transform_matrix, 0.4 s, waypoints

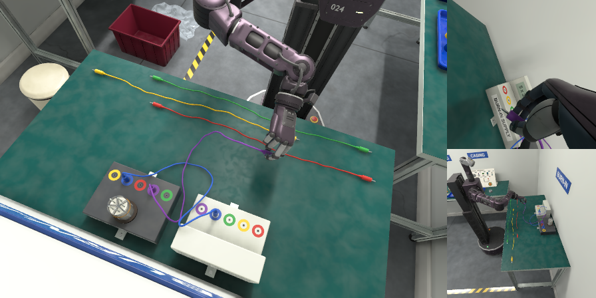R 572 -136 140, 36 -31 -88, 92 28 28, 7, tips 12 30 104, 19 50 105, 5 50 104, -9 35 47, -18 35 43. Base. Camera 877 -216 713, -44 -5 -90, -23 97 6
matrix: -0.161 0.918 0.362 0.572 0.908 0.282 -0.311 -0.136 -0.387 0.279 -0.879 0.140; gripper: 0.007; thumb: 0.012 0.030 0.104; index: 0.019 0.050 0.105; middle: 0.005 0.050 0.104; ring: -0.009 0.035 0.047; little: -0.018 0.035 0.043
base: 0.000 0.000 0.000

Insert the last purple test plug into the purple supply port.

matrix: -0.258 0.669 0.698 0.633 0.591 0.680 -0.434 -0.187 -0.764 0.301 -0.570 0.175; gripper: 0.000; thumb: 0.015 0.052 0.094; index: 0.017 0.038 0.101; middle: 0.004 0.040 0.100; ring: -0.008 0.033 0.048
